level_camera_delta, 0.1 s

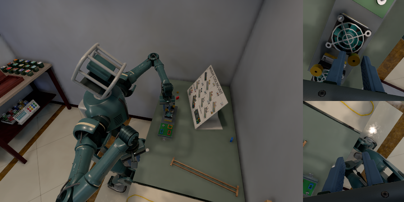R -101 737 360, 0 100 0, -89 -1 -45, 31. L 94 906 851, 0 100 0, -100 0 -1, 28. Base. Camera 1011, -2 69 72, 100 2 0

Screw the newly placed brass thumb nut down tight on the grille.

R500500500 L500500500500523500472
